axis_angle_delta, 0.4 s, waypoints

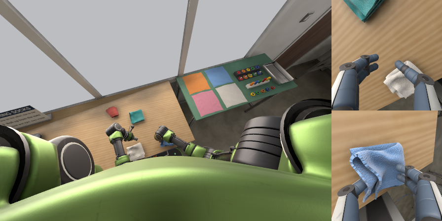R 262 -26 843, 1 -42 -91, 2 -91 42, 41, tips 0 -29 145, 12 28 146, -12 29 146. L 293 260 893, 17 4 -99, -52 -85 -12, 36, tips 0 27 145, 12 -26 146, -12 -26 146. Base. Head -5 66. Camera 91 -5 1821, 41 -4 -91, -9 -100 0

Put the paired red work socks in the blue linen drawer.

right position: 0.1 -0.2 0.2; rotation: 1.00 -0.03 -0.02 2.9; gripper: 4.0; thumb: 0.0 0.0 0.0; index: 0.0 0.0 0.0; middle: 0.0 0.1 0.0
left position: 0.0 0.0 0.0; gripper: 3.6; thumb: 0.0 0.0 0.0; index: 0.0 -0.1 0.0; middle: 0.0 -0.1 0.0
base: 0.0 0.0 0.0
head: 0.1 0.0
